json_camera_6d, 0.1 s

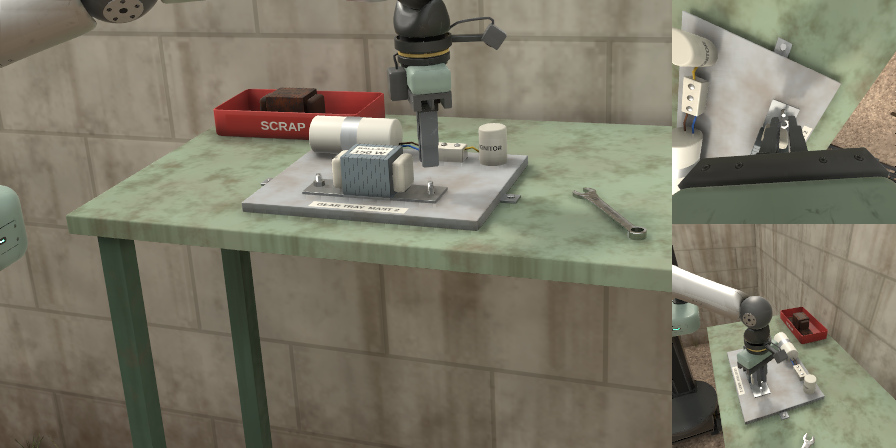R 117 -88 1392, 8 93 37, 8 36 -93, 12. Camera 1388, -8 -93 -37
{"arm": {"position": [0.117, -0.088, 1.392], "rotation": [0.994, -0.102, 0.044, 0.079, 0.362, -0.929], "gripper": 0.012}}

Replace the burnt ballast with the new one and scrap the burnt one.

{"arm": {"position": [0.117, -0.085, 1.394], "rotation": [0.994, -0.102, 0.044, 0.078, 0.362, -0.929], "gripper": 0.000}}
